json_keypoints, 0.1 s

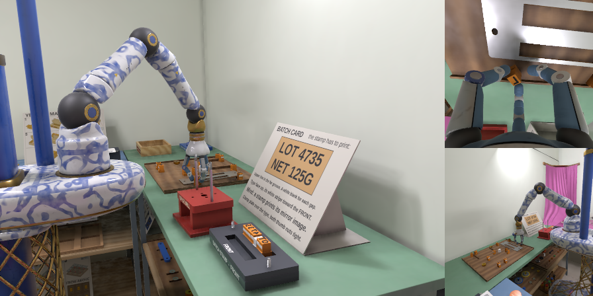R 462 252 40, 0 0 -100, 92 -40 0, 35, tips 0 -26 147, 22 13 146, -22 13 146. Base. Camera 98 -1133 422, 31 93 -18, 95 -32 -3
{"arm": {"points": [462.3, 251.4, 159.5, 437.1, 262.6, 39.5, 487.4, 240.5, 39.5], "thumb": [0.0, -25.7, 146.9], "index": [21.7, 12.8, 146.4], "middle": [-22.1, 12.7, 146.3]}, "base": [0.0, 0.0, 0.000]}

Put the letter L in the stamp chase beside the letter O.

{"arm": {"points": [462.4, 251.5, 160.2, 444.9, 259.1, 40.2, 479.6, 244.2, 40.2], "thumb": [0.0, -14.5, 146.9], "index": [13.1, 7.7, 146.4], "middle": [-13.5, 7.7, 146.3]}, "base": [0.0, 0.1, 0.000]}
